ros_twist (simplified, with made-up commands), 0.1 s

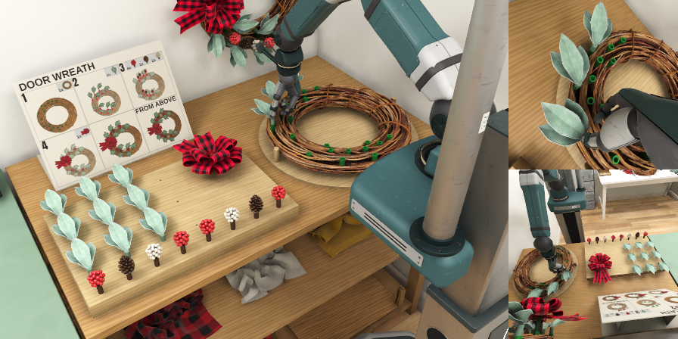R 631 18 64, -3 60 -80, 4 -80 -60, 1, tips 16 41 124, 17 72 109, 6 43 74. Base. Camera -434 761 940, 65 -41 -64, -55 -83 -3

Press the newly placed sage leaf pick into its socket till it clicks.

twist: {linear: {x: -0.003, y: 0.001, z: -0.031}, angular: {x: 0.00, y: 0.00, z: 0.00}}
gripper: {position: 0.002}
thumb: {thumb_x: 0.000, thumb_y: 0.000, thumb_z: 0.000}
index: {index_x: 0.000, index_y: 0.000, index_z: 0.000}
middle: {middle_x: 0.000, middle_y: 0.000, middle_z: 0.000}
cmd_vel: {linear: {x: 0.000, y: 0.000}, angular: {z: 0.00}}
